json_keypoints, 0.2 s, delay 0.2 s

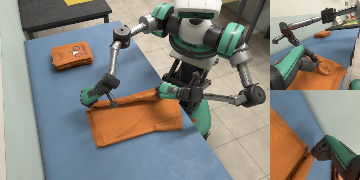R 720 -263 853, -21 -32 -92, 82 -57 1, 0, tips 14 42 124, 22 49 125, 3 48 125, -12 47 122, -28 49 109. L 467 5 879, -30 -48 -83, -35 86 -37, 0, tips 15 -37 125, 22 -52 126, 8 -53 127, -13 -47 122, -28 -49 109. Base. Camera 1213 332 1753, -57 -37 -73, -54 84 0
{"right": {"points": [745.5, -224.0, 963.3, 712.0, -257.3, 852.5, 728.4, -268.7, 852.8], "thumb": [14.1, 41.7, 124.3], "index": [21.5, 49.2, 125.3], "middle": [2.6, 47.5, 125.5], "ring": [-12.5, 46.8, 122.0], "little": [-28.0, 48.6, 109.4]}, "left": {"points": [502.3, 62.1, 978.0, 463.2, 13.2, 875.2, 470.2, -4.1, 882.7], "thumb": [15.4, -37.4, 124.9], "index": [21.6, -51.9, 126.1], "middle": [7.9, -53.1, 126.6], "ring": [-13.0, -46.9, 121.9], "little": [-28.0, -48.9, 109.5]}, "base": [0.0, 0.0, 0.000]}

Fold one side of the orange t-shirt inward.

{"right": {"points": [750.3, -216.8, 952.6, 714.6, -253.4, 843.5, 731.0, -264.8, 843.8], "thumb": [21.3, 83.1, 99.0], "index": [18.1, 25.1, 112.9], "middle": [5.3, 35.1, 117.4], "ring": [-12.5, 46.7, 122.0], "little": [-27.9, 48.5, 109.4]}, "left": {"points": [509.7, 74.4, 952.3, 468.8, 21.2, 852.3, 475.9, 4.3, 860.3], "thumb": [21.2, -81.1, 99.4], "index": [18.0, -25.1, 111.9], "middle": [4.9, -39.1, 118.4], "ring": [-12.9, -47.3, 121.7], "little": [-27.9, -48.9, 109.5]}, "base": [0.0, -0.1, 0.000]}
